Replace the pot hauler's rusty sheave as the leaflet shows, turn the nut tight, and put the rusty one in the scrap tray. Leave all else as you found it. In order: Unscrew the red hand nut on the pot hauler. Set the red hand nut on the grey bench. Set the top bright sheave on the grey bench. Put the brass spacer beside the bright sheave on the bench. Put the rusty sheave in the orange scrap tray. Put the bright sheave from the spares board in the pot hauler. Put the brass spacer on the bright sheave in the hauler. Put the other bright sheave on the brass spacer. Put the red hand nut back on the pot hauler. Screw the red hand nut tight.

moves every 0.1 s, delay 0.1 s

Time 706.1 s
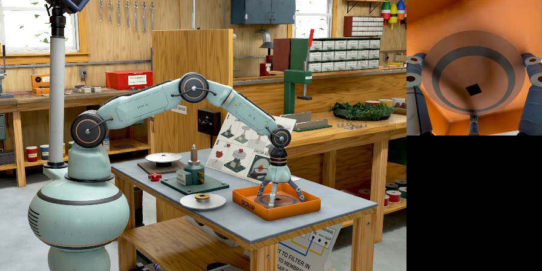C512 R566654676500600500537500593142t500407639i580546639m419546639e491547671

Rm493505496
Rt500496498i503502498m498502499
R500499500m501500500
R500492500
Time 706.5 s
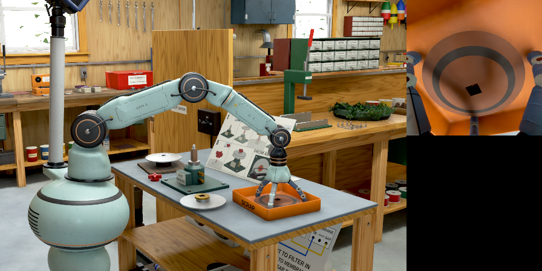C512 R566654676500600500537500593142t500400634i587550635m412551634e491547671

R500482500
R500467500
R500454501
R497447503500500497500
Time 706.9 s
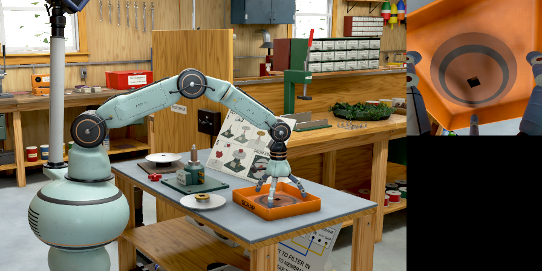C512 R566646676501600500537499593142t500400635i586550635m414550635e489543671

R494447505501501493500
R489447510501501490500
R483450515501500488500
R477455522502500487500
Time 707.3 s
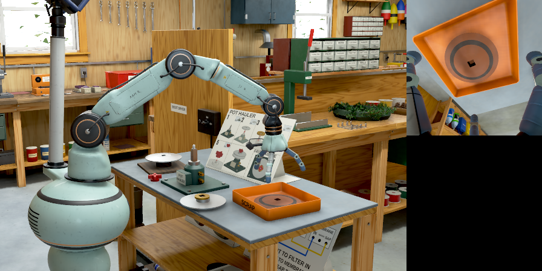C512 R563623678510599501538495593142t500400635i586550635m414550635e478525672

R472461527503500487500
R468468531504500487500
R465475533505500487500
R462479536506500487500
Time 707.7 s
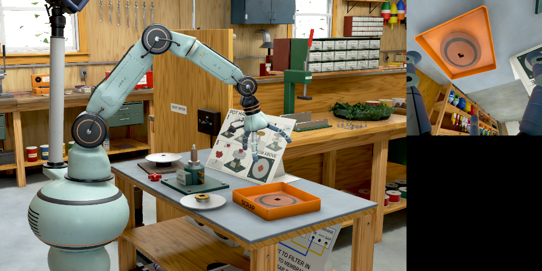C512 R552606689530595506535483592142t500400635i586550635m414550635e458505675

R461484537506500489500
R461487538507499490500
R463489537509499492500
R463490538509499494500
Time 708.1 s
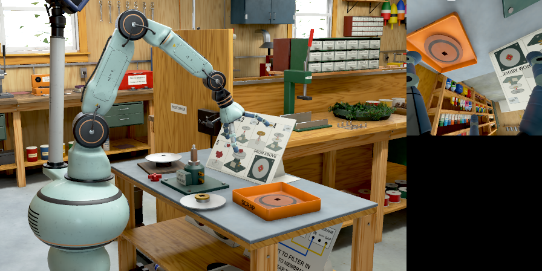C512 R535598705547587514531469590142t500400635i586550635m414550635e437495676

R463491539509498495500
R463492540509498497500
R463493541510498499500
R464494542509497501500
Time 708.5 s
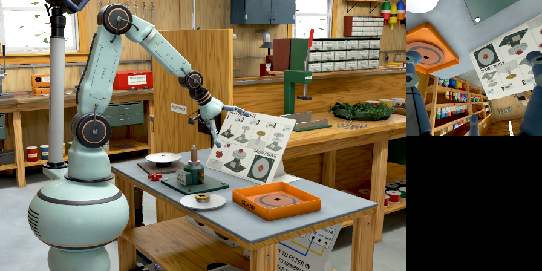C512 R519594722554580527526454585142t500400635i586550635m414550635e424490675

R465495543508497503500
R464497545507497505500
R465498545506497507500
R465500546504497508500
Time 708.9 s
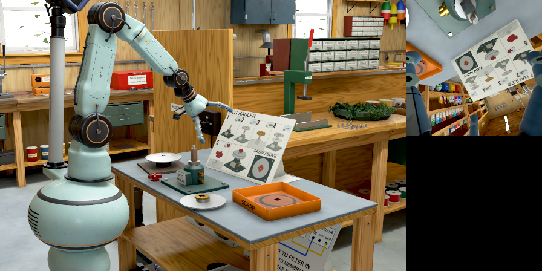C512 R504592740550578538525445580142t500400635i586550635m414550635e419489674

R465501546503497509500
R465502547501497511500
R467503547499498512500
R468505546497498512500
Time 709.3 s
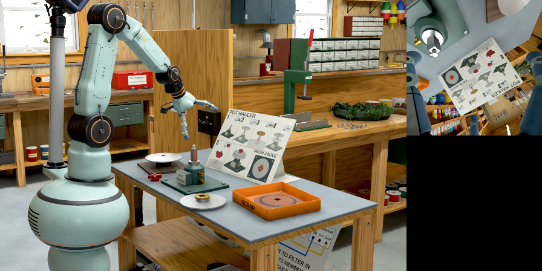C512 R488592759538582543529445578142t500400635i586550635m414550635e419490678

R468505547495498512500
R469505547494498512500
R470506546492499512500
R469507546491499511500
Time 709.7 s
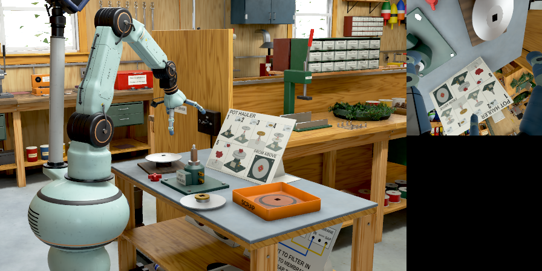C512 R474594778523590537536457582142t500400635i586550635m414550635e423493690

R469508546490499510500
R470512546489500509500
R472519542488500508500
R477529535488500506500
